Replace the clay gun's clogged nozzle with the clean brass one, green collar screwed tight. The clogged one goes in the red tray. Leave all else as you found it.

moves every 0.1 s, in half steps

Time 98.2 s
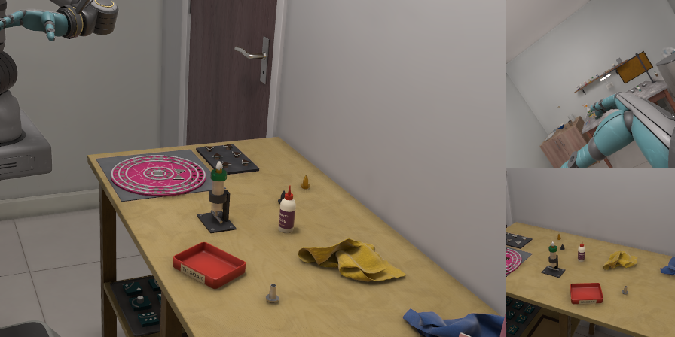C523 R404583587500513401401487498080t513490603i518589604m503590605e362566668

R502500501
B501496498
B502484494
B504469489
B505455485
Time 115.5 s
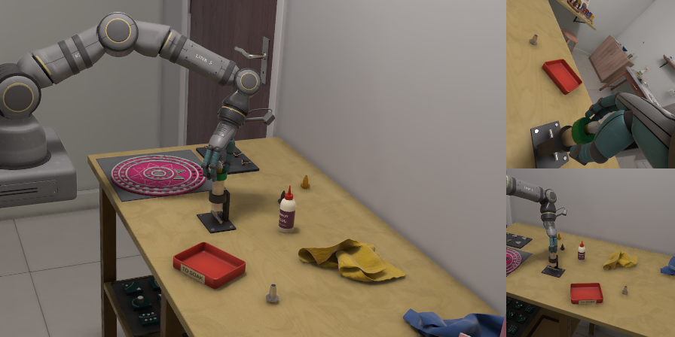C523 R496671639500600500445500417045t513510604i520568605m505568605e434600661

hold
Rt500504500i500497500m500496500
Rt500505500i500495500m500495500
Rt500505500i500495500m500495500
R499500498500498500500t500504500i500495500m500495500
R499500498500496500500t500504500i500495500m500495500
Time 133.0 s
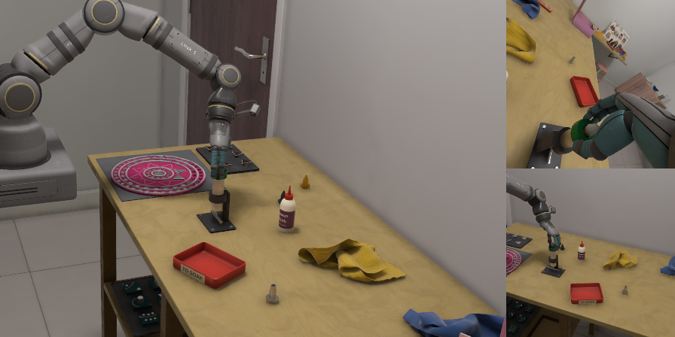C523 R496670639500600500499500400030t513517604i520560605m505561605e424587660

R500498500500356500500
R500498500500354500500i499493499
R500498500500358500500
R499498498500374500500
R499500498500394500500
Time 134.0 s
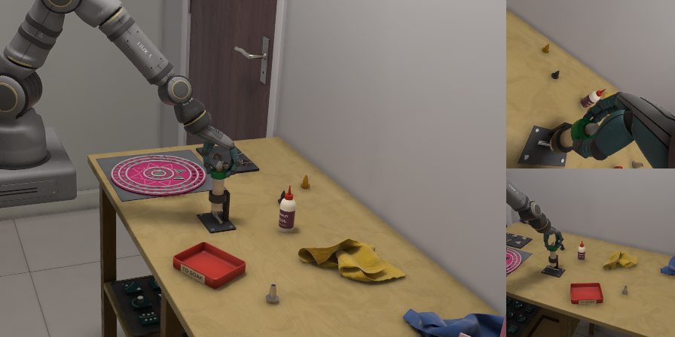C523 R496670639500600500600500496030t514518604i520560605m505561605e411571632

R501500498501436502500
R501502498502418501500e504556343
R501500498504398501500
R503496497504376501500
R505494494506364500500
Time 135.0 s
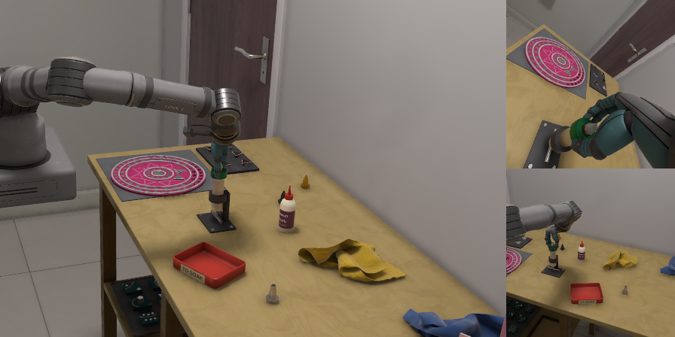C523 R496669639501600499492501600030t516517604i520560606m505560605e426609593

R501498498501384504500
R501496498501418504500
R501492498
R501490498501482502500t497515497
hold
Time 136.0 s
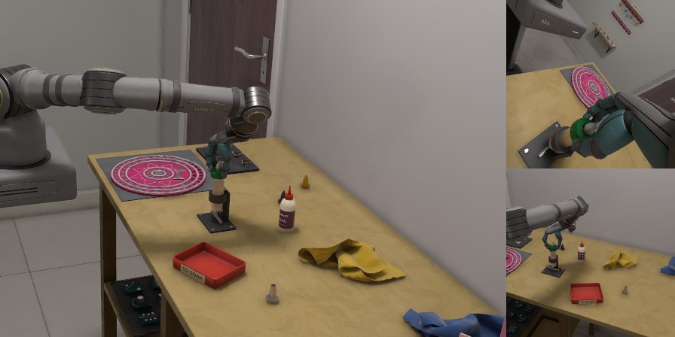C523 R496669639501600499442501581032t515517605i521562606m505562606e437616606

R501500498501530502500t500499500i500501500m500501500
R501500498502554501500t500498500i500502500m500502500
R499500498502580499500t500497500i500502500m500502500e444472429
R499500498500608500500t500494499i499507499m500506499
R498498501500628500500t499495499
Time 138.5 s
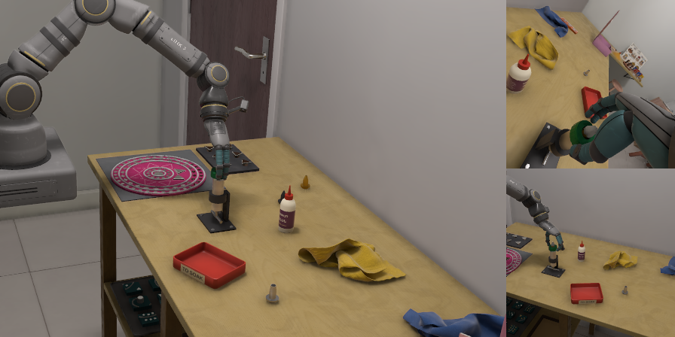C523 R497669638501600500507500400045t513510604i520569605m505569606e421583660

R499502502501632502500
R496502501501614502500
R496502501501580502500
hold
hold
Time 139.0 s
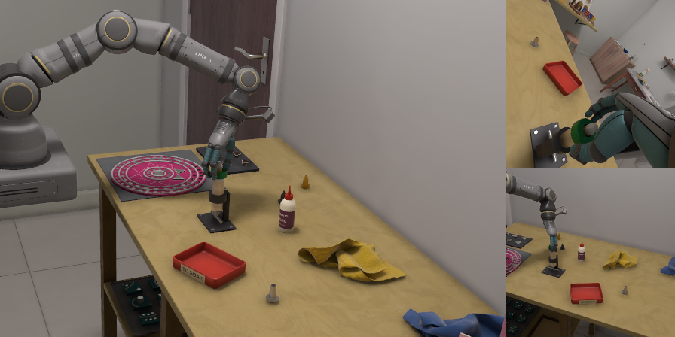C523 R496669639500600500445500416045t513510604i520569605m505569606e433598659

hold
hold
Rt500501500i500499500m500498499
R502498499t500505500i500495500m500494499
Rm500495500
R502498499500498500500t500505500i500495500m500495500
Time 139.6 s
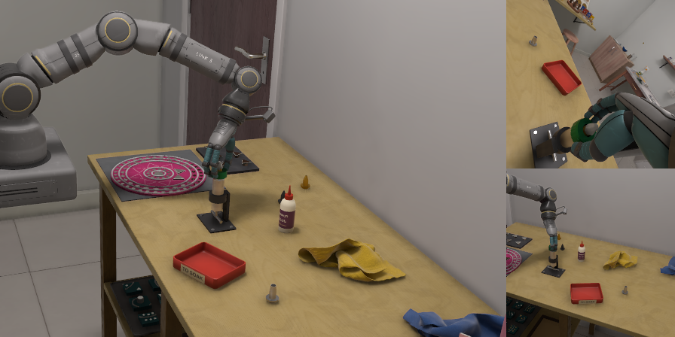C523 R496669639500600500445500417037t513514604i520564605m505564605e434598659

R499500498500496500500t500504500i500495500m500495500
R499500498500494500500t500504500i500495500m500499500
R500500500500488500500t500499500i500495500m500501500
R500500500500476500500t500502500i500499500m500498500
R500500500500452500500t500509499i499496499m500495499
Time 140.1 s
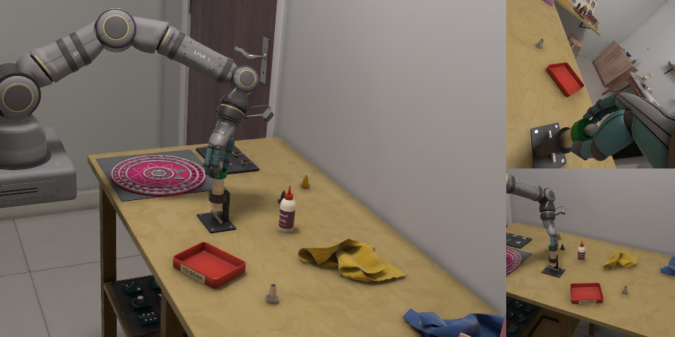C523 R496669639500600500453500412033t513516605i520561606m505562605e433597660

R500498500500426500500t500512498i499495499m500494499
R500498500500398500500e440424501
R500498500500376500500t500512498i499494499m500494499
R500498500500362500500
R500498500500356500500t501514497i499493499m500493498
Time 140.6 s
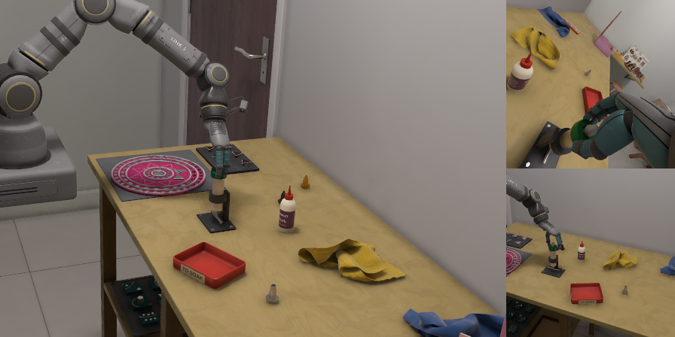C523 R496669639500600500528500404031t513516605i520559605m505561605e421583660

R500498500500354500500t501516496
R498500501500358500500t501518495i500493498m500493497
R498500499500374500500t500518496
R499500498502394499500
R499500498502408499500i499492498m499492498
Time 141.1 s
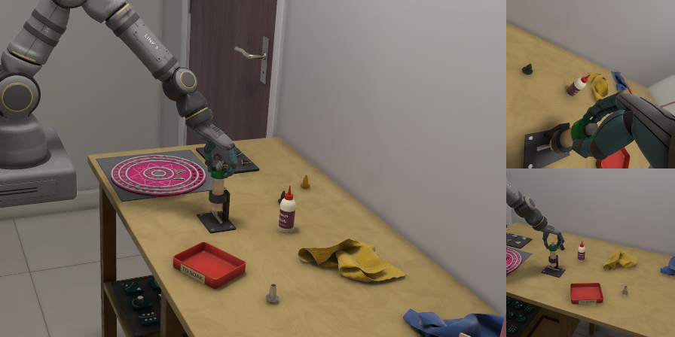C523 R496669639499600500591501458030t514518604i521560605m506561605e411572648

R501500498502418499500
R501500496499426498500
R501500496500434500500
R503500495500438500500e502518379
R503500495502436501500e502530372
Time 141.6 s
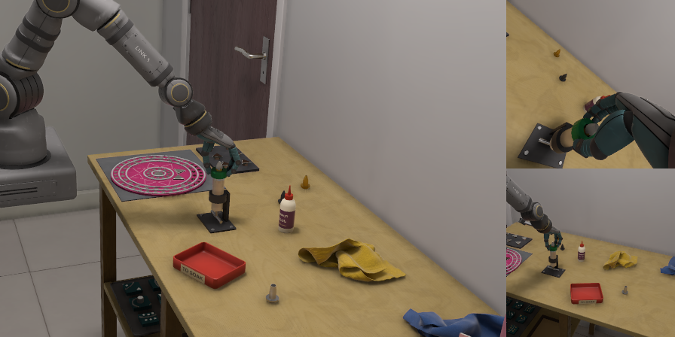C523 R496670639499600498599501514030t513518604i521560605m505562605e411571627

R501502498502418501500
R503500497504396501500
R505496496504378501500e515626321
R507492494506366498500
R506494492506360498500
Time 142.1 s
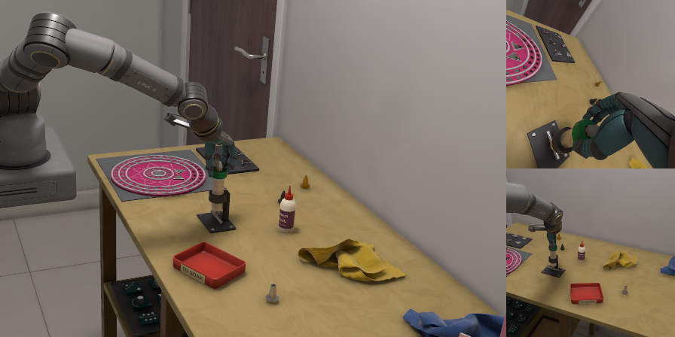C523 R496670639499600498568502574030t513517604i521559605m505561605e414589596

R507496494506356500500
R505498494505356503500
R503500497503354503500
R501500498503366503500
R501500498501384504500
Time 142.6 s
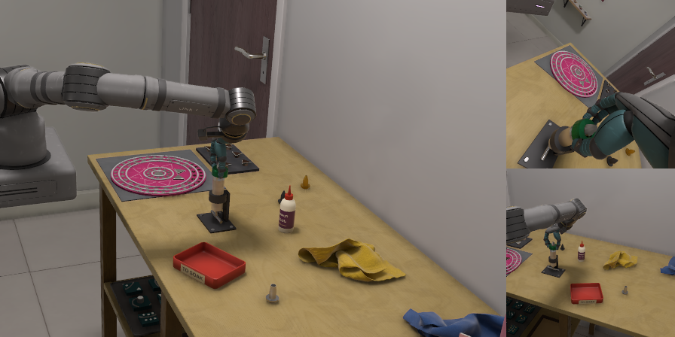C523 R496669639501600500465501594030t515518605i521560605m505561605e431611597

R499498498501420504500
R499494498501454502500t497516496
R499494498
hold
hold
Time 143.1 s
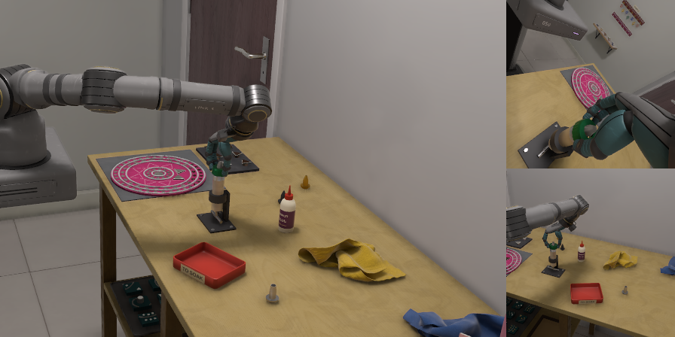C523 R496668639501600500440501580030t513518604i521560605m505561605e437615606

hold
R499486498501504502500
R497472497501508502500
R497452497501514502500
R495440497501520502500t500511498i498495499m501493498
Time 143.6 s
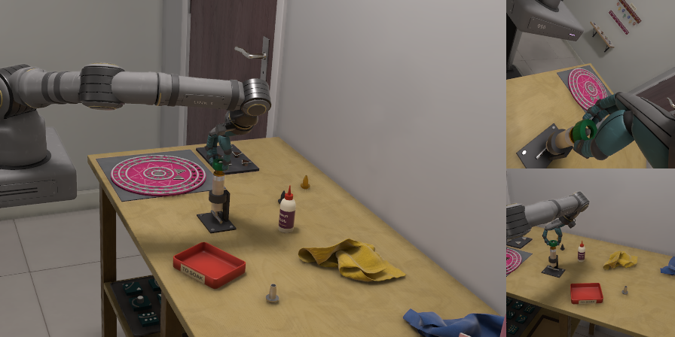C523 R496663639501600500444501583030t511518604i521559605m505562606e436613605

R484434501501528502500
R466442506501536502500t501511498e449456448
R441470513500542500500e425450428
R418504518500544500500
R402540522502544501500t502512497i499494499
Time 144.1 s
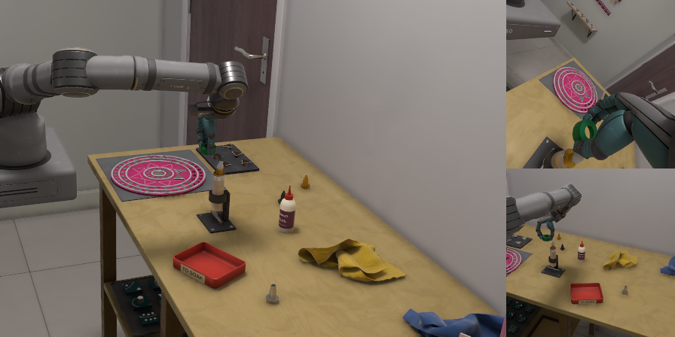C523 R486656641501600499467501594030t511517605i520560605m506562606e425604595

R398568523502544501500t502514497i499493499m500492498
R408592520502542501500t502516496m500491497
R422606518501540502500i499492498
R441620513501538502500t502516496
R457624510500536500500
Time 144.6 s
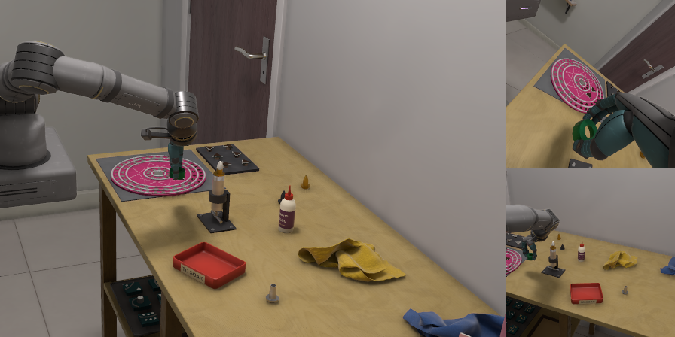C523 R470677644500600499496501600030t513518604i520559605m505561605e410600585

R473624506502532499500
R485616504502528499500
R492596502500522500500
R497572503500516500500
R500546500500510500500
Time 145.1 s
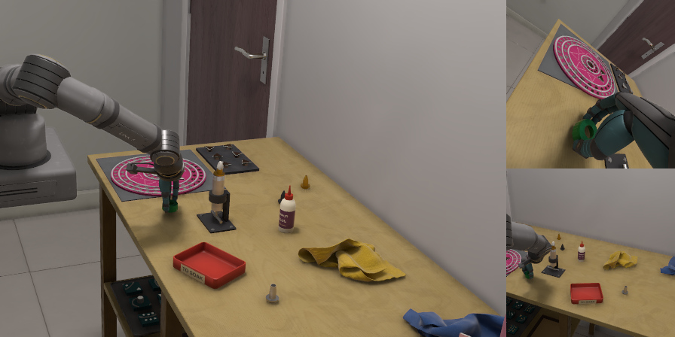C523 R467697645500600500513500599030t513518604i520559605m505561605e412606583

R500530500500506500500
Rt501511498i499495499m500494498
hold
hold
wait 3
R502500501
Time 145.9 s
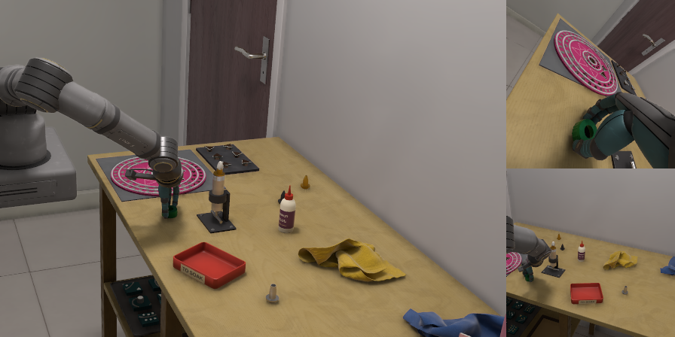C523 R467700645500600500515500599030t513517604i520559605m505561605e413607583

hold
hold
R501500502
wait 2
Rt500506499i499497499m500497499
Rt499500500i500499500m500499500
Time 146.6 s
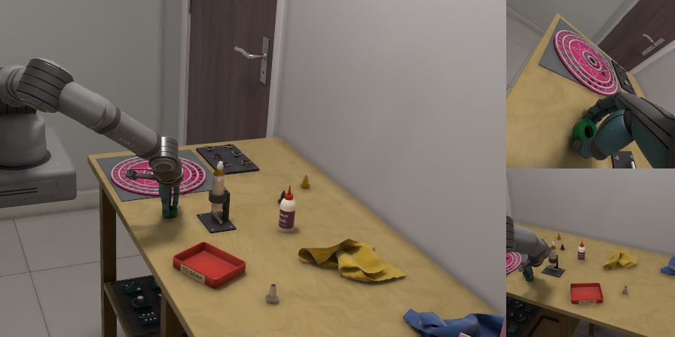C523 R467700645500600500515500599031t513517604i520559605m505561605e413608583

Rt500499500i500501500m500501500
Rt500499500i500502500m500502500
Rt500499500i500503500m500503500
Rt500498500i500503500m500503500
Rt500494500i500507500m500506500
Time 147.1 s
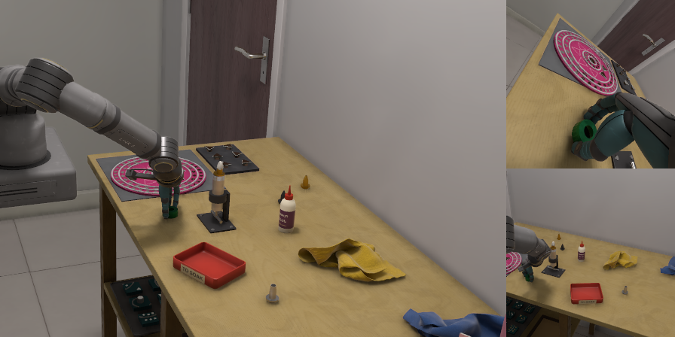C523 R467700645500600500515500599037t513514605i520563605m505565605e413608583

Ri500507500
hold
hold
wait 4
R501492502
R501480502500502500500
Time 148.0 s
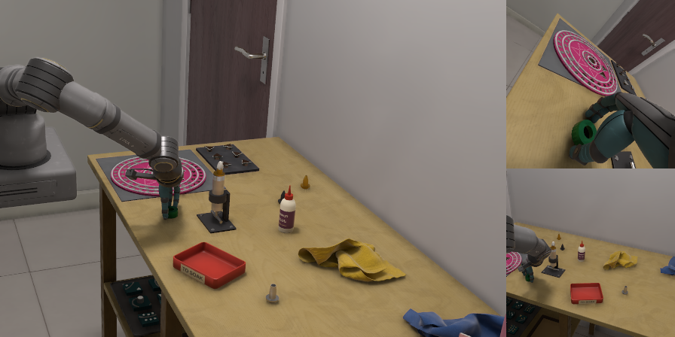C523 R467700645500600500515500599047t513509605i521569605m505570605e413607583

R502456499500504500500
R504428499500508500500
R508402498500510500500e459446503
R514384498500512500500e457442508
R526378495500512500500e462446511
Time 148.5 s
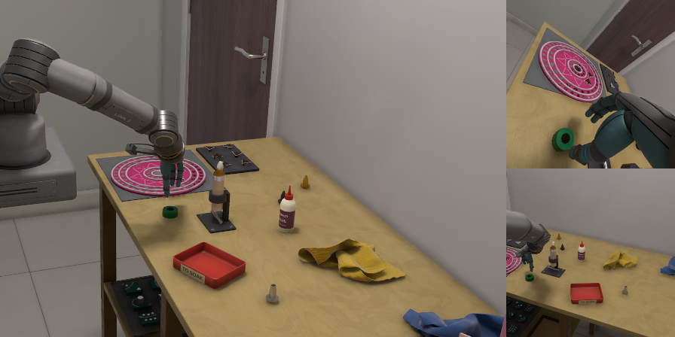C523 R468683645500600500521500598047t513509605i521569605m505570605e408599584

R540378493500514500500e473454516
R555386490500514500500
R571394488500514500500
R585402484500512500500
R595410483500512500500
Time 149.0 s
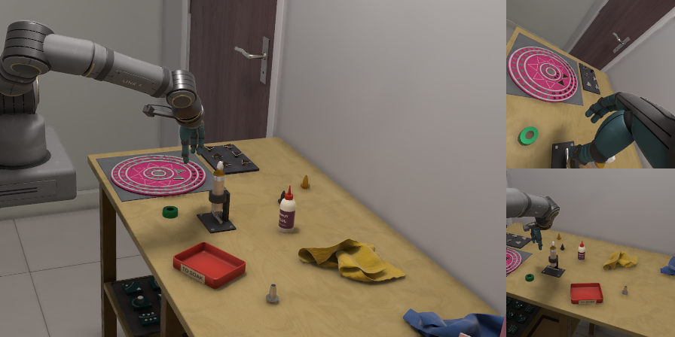C523 R479662642500600500530500596047t513509605i521569605m505570605e406591588

R594438481500514500500
R589480483500516500500
R571516486500516500500
R543534492
R520532496
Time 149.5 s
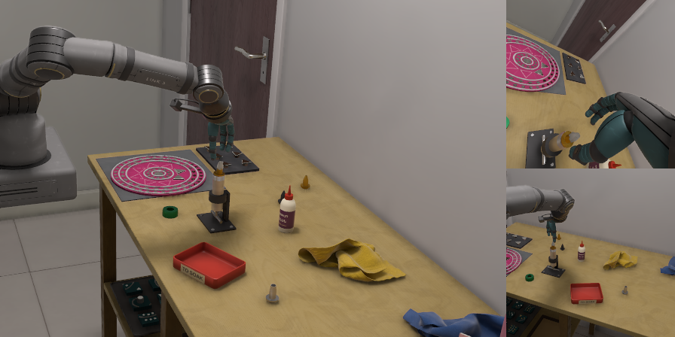C523 R496658639499600500539500592047t513509605i521569605m505570605e415594592

R506520500
hold
hold
hold
R501508502t500504500i499497500m500497500
R501516502t500506500i499491500m500492500
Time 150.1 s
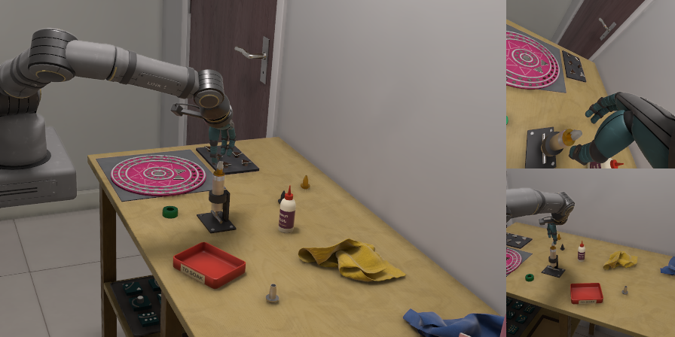C523 R496660639500600500539500592047t513509605i520569605m505570605e416595592

R501530502i500490500m500490500
R501536502t500505500i500495500m500495500
R501536502t500504500i500497500m500496500
R500528500t500504500i500498500
R500516500t500500499i500499500m500499500
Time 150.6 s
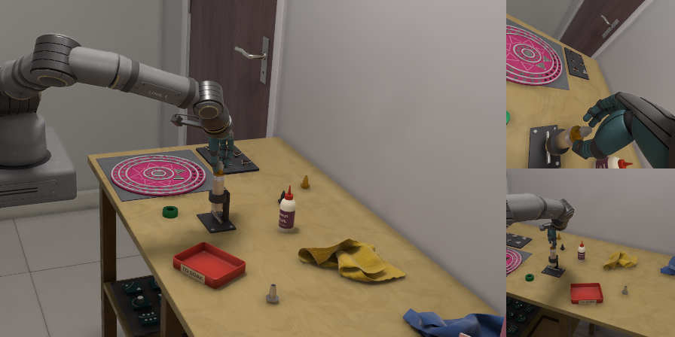C523 R496667639500600500539500592029t513517605i520559605m505559605e417597591

Rt500505499i500497499m500497499
Rt500502500i500499500m500499500
Rt500504500i500499500m500498500
Rt501509499i500496500m500496499
Rt500500501i500501500m500501500
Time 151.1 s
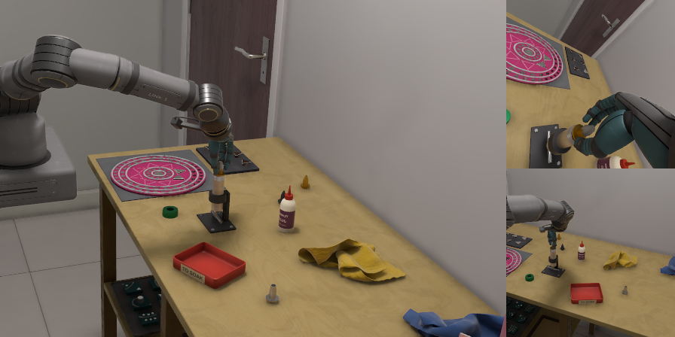C523 R496667639500600500539500592021t513523604i520557605m505556605e418598591

Rt500502500i500496500m500496500
Rt499502501
Rt500504500i500496500m500496500
Rt500504500i500496500m500496500
Rt500505500i500496500m500496500
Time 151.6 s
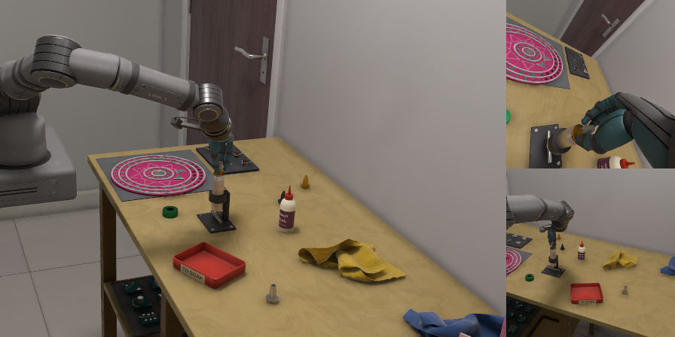C523 R496667639500600500539500592014t513526605i520553605m505552605e418598591

R501500502t499500500i500496500m500496500
Rt500499500i500496500m500495500
Ri500495500m500500501
Ri500495500m500501500
Rt500505499i500499500m500498499
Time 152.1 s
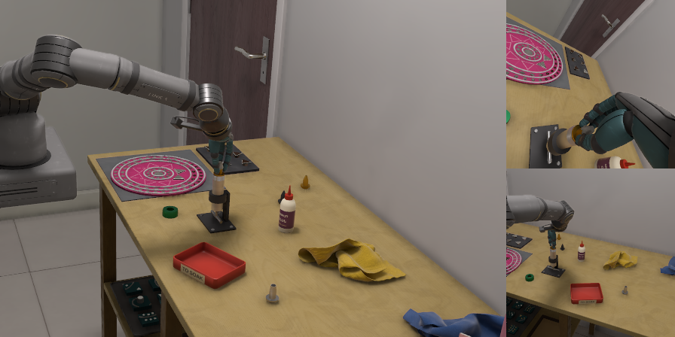C523 R496667639500600500539500592010t513525605i520547606m505549606e418598591

Rt501513496i499497498m500494497
Rt501514496i498496498
R500498500t501514496i498495498m499494498
R501494502t501514496i499494498
R502490501m499494497
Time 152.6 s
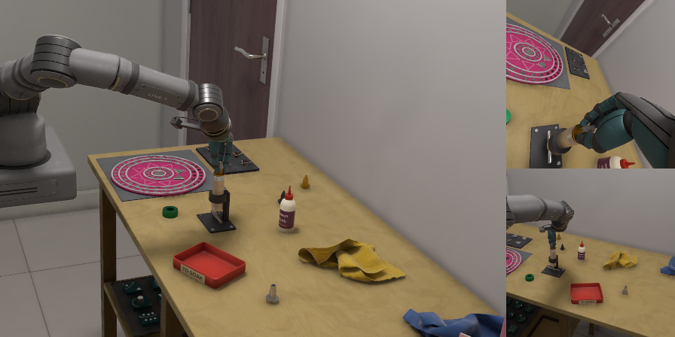C523 R496667639500600500539500592006t513528604i520547605m505547605e417598591

R502484501t501513496i499493497m500493497
R501478502t501514495i498492497m500492496
R500470500t501516494i497491496
R500474500t502518493m499491495
R500484500t501512496i498493497m500494497
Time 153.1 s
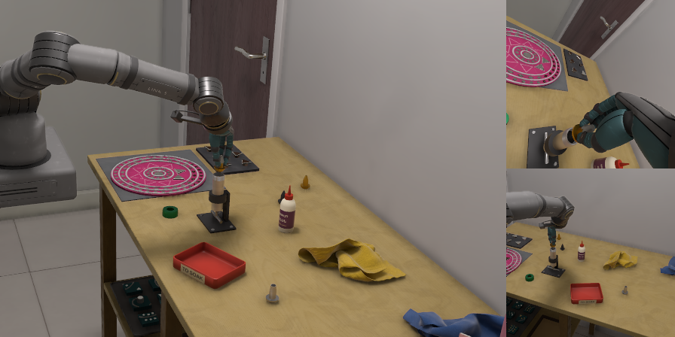C523 R496663639500600500539500592005t513529604i520547605m505547605e417596592

Rm500494497
hold
hold
R500486500500506500500
R501472498500512500500t500510497i499494498m500495498
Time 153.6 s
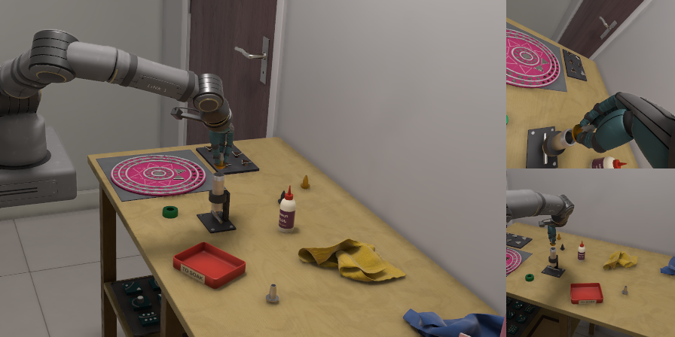C523 R496662639500600500540500592006t513528604i520547605m505547605e416595592

R500448492502522499500t500509497i499495498m500496498
R499434482504532499500
R499440467507540496500t500508497
R499456452508542493500
R498486436512542490500t500508498i499496499
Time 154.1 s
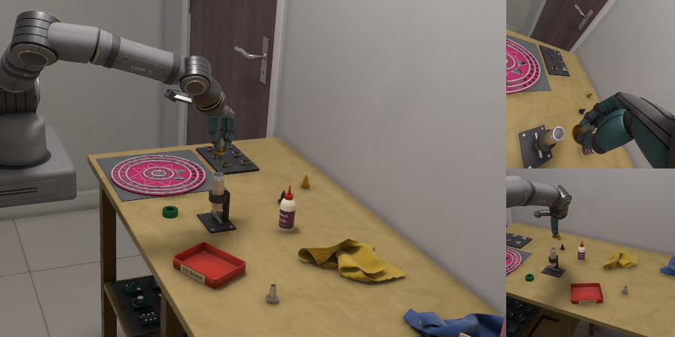C523 R496651635502600503559497581006t513528604i520547605m506547605e408588593

R497510424513542488500
R497536411515542487500m499497499
R495552406514540485500
R496562399514540483500
R496564399513540482500t501507498m500496498
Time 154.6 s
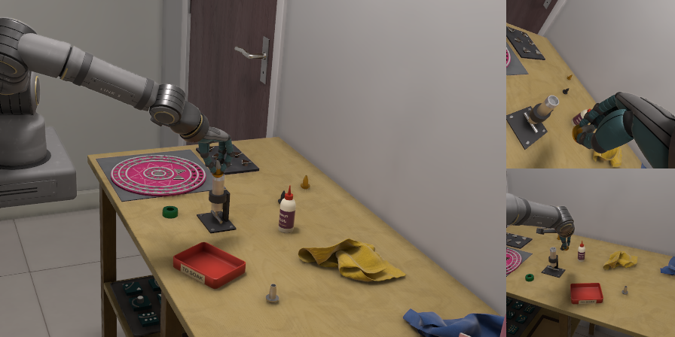C523 R496659615515598511580481557006t512528604i520547605m505547605e397590585

R495564397511540480500
R496566399511540480500
R494568400508540479500
R494568402508540479500
R495572406506538479500
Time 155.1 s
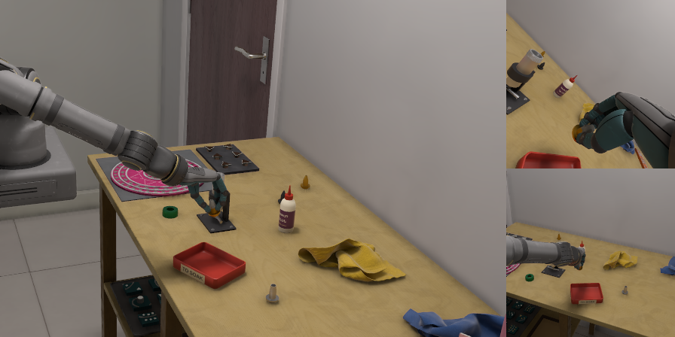C523 R495673594533594512589465531006t513528605i520547605m505547605e388603576

R496572414505536482500
R496566437502526487500
R498552463502516491500
R500534485
hold
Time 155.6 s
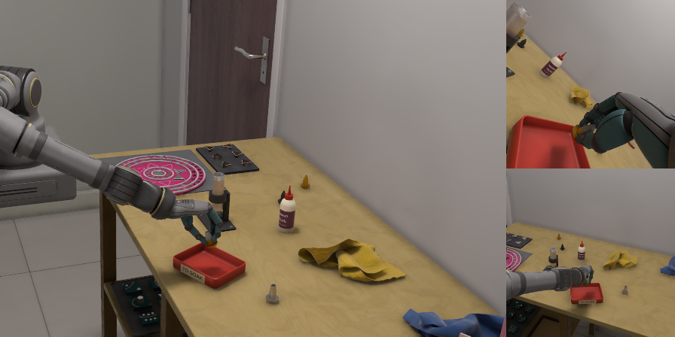C523 R495684584542591508589458517006t513528605i520547605m505547605e382618571

hold
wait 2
R499508502
R494520502
R492540502
R492554502
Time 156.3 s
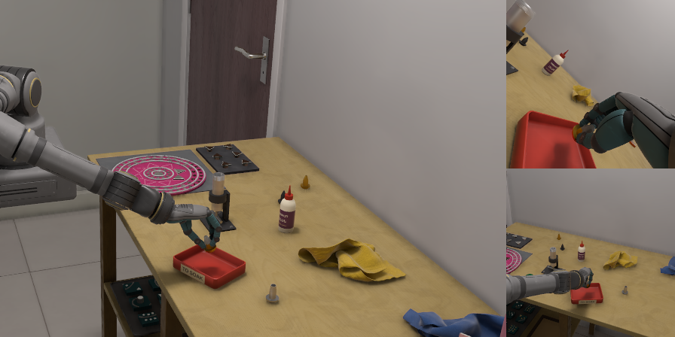C523 R494687584542591508589458517006t513528605i520547605m505547605e382621571

R496554501
R498544501
R501532502
R501522502
hold
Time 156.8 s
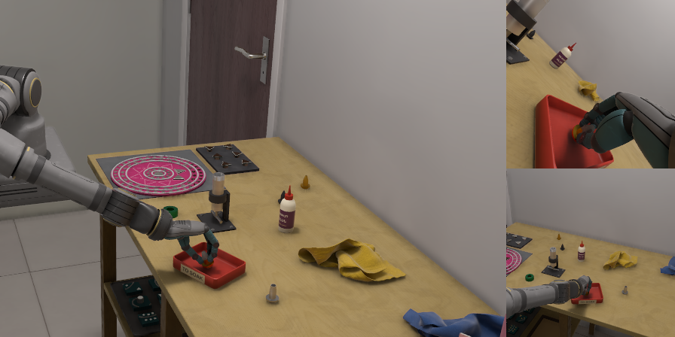C523 R493696584542591508589458517006t513528605i520547605m505547605e382628570

hold
hold
hold
Rt500504499i499498499m500498499
Rt500499500i500499500m500499500
Ri500501500m500501500
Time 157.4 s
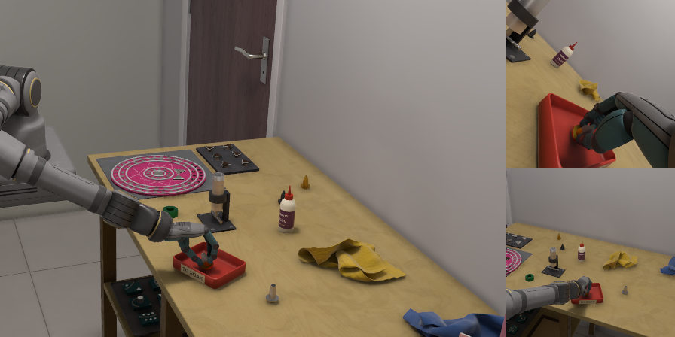C523 R493696584542591508589458517008t513526605i520548606m505547605e382629570

Rt500499500i500502500m500502500
Rt500498500i500503500m500503500
Rt500497500i500503500m500503500
Rt500493500i500509500m500509500
Rt500495500
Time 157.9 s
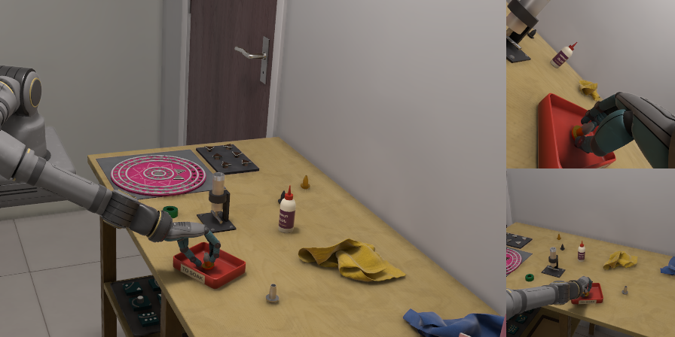C523 R493696584542591508589458517017t513523605i520553606m505552605e382629570

Rt500497500
hold
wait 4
R502492499
R500478500
R503450503
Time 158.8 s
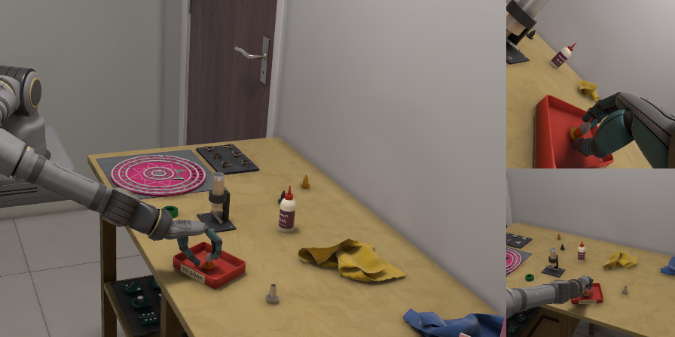C523 R493695584542591508589458517026t513520605i520558606m505558605e382628570

R504418507
R513396523
R525388549500498500500
R539400576499496498500
R549416596501496498500
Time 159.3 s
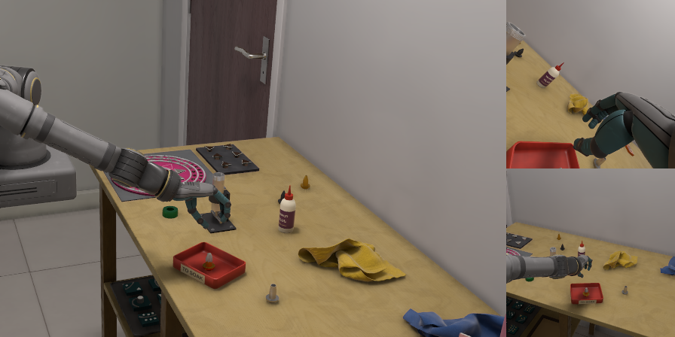C523 R497675592542590508589457518026t513520605i520558606m505558605e385610573

R557432609501496498500
R559440616501496496500
R562446619501494496500
R560450620
R562456621501494498500
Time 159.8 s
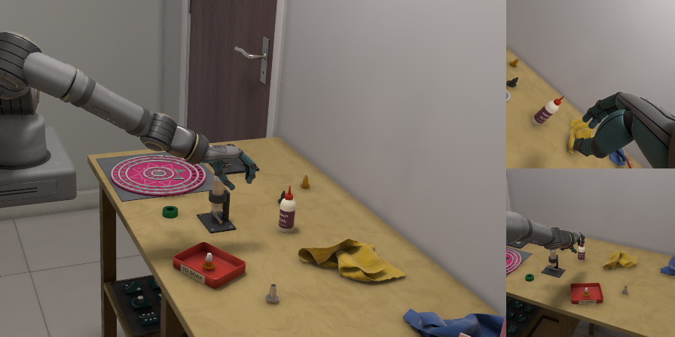C523 R508664613543590510587455520026t513520605i520558606m505558605e400596582

R563462623501496496500
R563472623501494496500
R563480625
R563488625501494496500
R564498627
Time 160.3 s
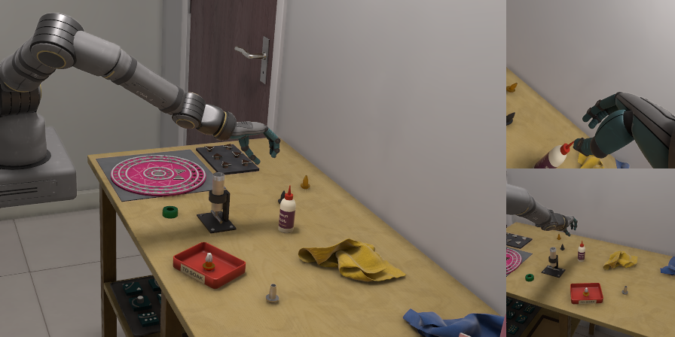C523 R523658641545588513585453523026t513520605i520558606m505558605e416589598

R563508625501496496500
R563518625501496496500
R563528623501494496500
R560538622
R560546620501494498500e568564584
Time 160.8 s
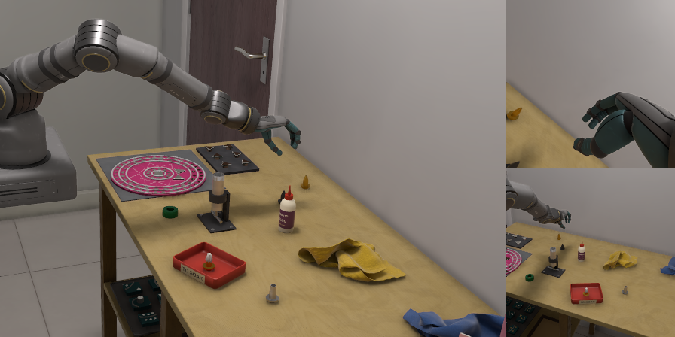C523 R536663666547587515583451526026t513520605i520558606m505558605e432595615

R560550620e563574588
R559554618501496496500
R559556616501496496500
R555562611501496496500
R552570601
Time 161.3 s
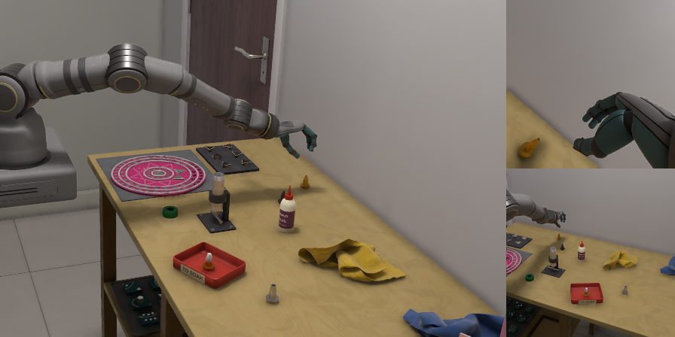C523 R547673688548586517582449528026t513520605i520558606m505558605e444611634

R539570578499496498500
R522564548
R510546520
R504528505
hold
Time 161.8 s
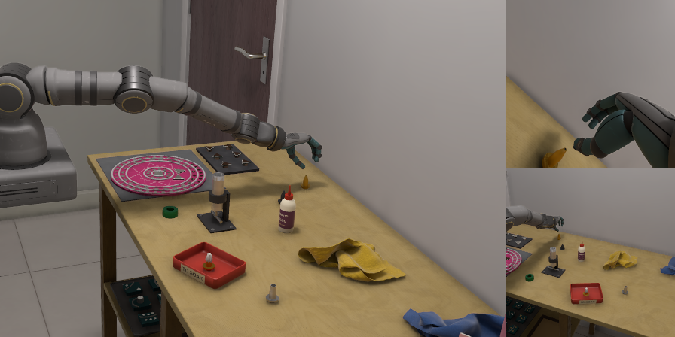C523 R552685698548586517581449529026t513520605i520558606m505558605e445627647

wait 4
R499498498
hold
hold
R499498498
hold
hold
hold
R498510499t500499500i500501500m500502500
